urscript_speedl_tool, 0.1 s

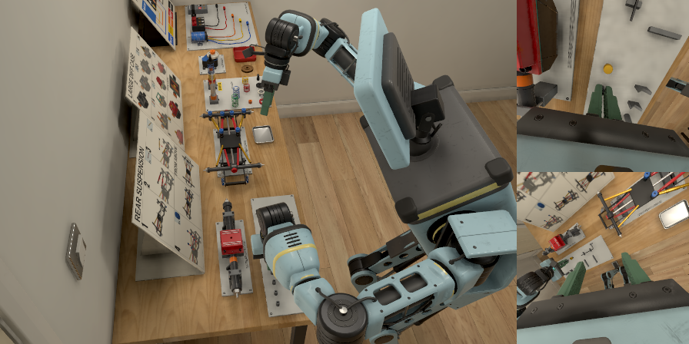R 27 843 1051, -18 95 -24, 17 27 95, 66. L 42 1113 693, 0 100 0, 99 0 13, 5. Base. Camera 1147, 0 73 68, 100 0 0

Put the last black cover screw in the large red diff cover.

speedl(in_tool([0.000, 0.000, 0.000, 0.00, 0.00, 0.00]), a=5) # right
rq_move(102) # right
speedl(in_tool([0.007, -0.007, -0.097, 0.00, 0.00, 0.00]), a=5) # left
rq_move(255) # left
set_base([0.000, 0.000, 0.00])
